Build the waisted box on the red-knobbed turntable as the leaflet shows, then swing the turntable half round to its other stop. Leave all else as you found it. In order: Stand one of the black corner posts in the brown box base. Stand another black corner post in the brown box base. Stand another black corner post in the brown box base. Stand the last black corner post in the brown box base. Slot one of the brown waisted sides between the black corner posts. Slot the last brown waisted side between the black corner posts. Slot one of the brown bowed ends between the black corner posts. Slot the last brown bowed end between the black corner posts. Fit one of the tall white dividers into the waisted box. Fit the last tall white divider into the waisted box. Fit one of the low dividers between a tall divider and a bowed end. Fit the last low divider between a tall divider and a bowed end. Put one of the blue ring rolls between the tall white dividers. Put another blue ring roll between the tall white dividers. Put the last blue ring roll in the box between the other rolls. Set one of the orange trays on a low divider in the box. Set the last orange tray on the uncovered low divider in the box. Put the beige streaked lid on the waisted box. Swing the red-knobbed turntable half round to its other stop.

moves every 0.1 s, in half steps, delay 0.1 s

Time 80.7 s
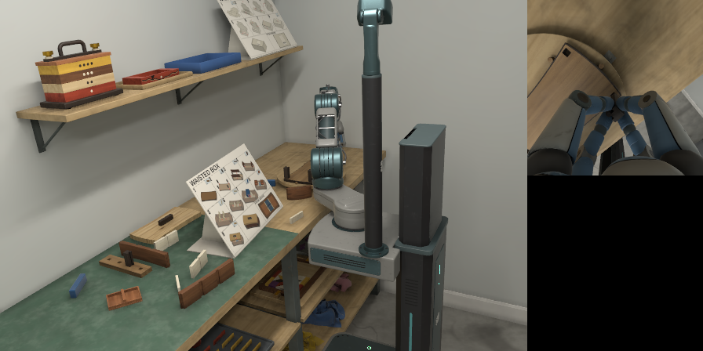C521 R565681780503600502585498447012t500485656i516500657m500516657r484500657e550610707

R497508499
R500508500
R500510500
R500514500
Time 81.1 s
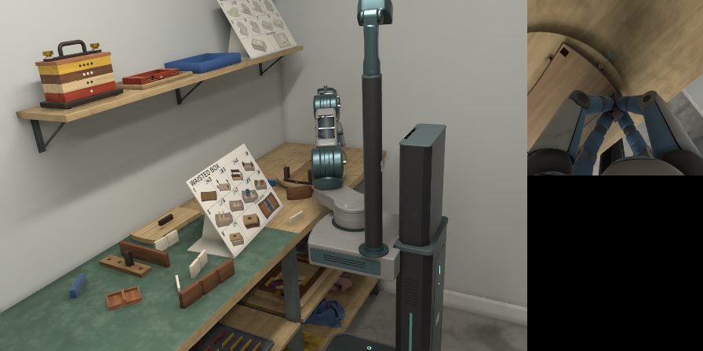C521 R565681780504600503585498447012t500485656i516500657m500516657r484500657e550610708

R500500500
hold
hold
hold
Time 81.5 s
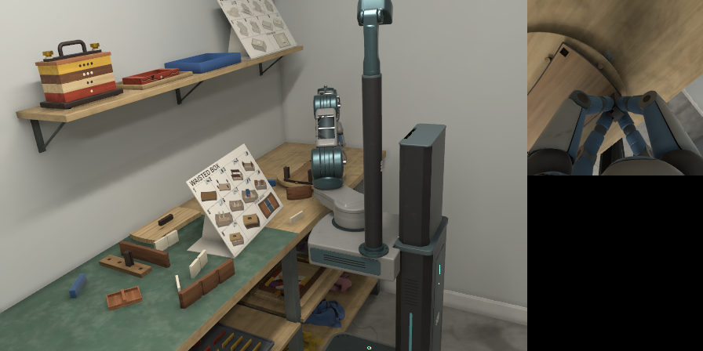C521 R565681780504600502585498447012t500484656i516500657m500516657r484500657e550610708

hold
Rt500525484i458501464r541501466
hold
R500498500
R500494500
R500492500
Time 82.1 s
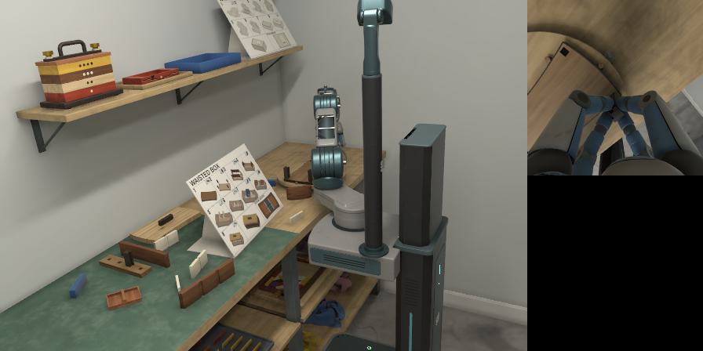C521 R565681780504600502585498447012t500484656i516500657m500516657r484500657e550610708

hold
hold
R500500500498500501500
hold
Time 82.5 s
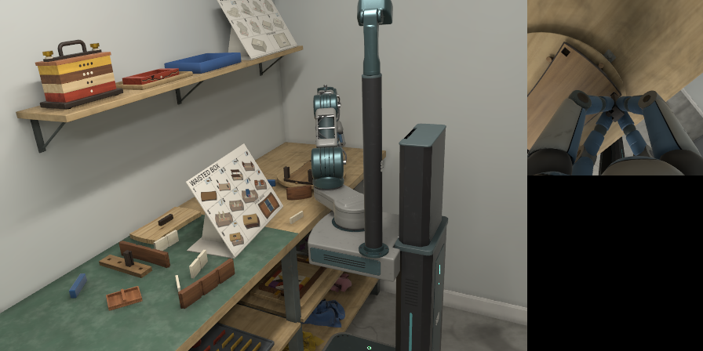C521 R565680780504600502585498447012t500484656i516500657m500516657r484500657e550610708

hold
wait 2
R500502500
R499506498
R499510498
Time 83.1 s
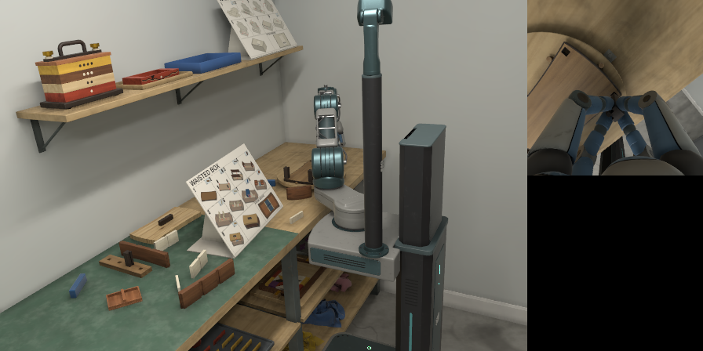C521 R565681780503600502585498447012t500484656i516500657m500516657r484500657e550610708

R500510500i458501464m500456461r541501466
R500510500
R500514500
R498518501499500498500
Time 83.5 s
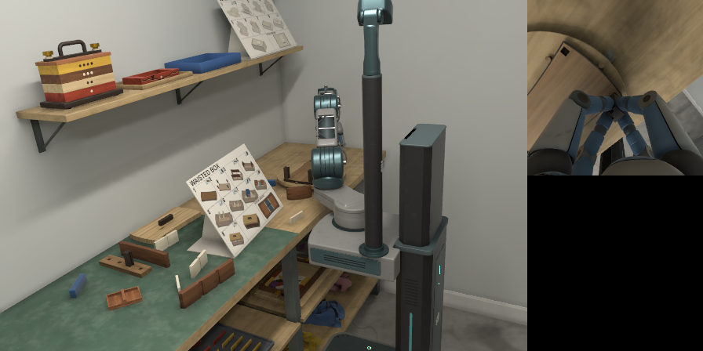C521 R565681780503600502585498447012t500484656i516500657m500516657r484500657e550610708

R498500501500500500500
hold
hold
hold
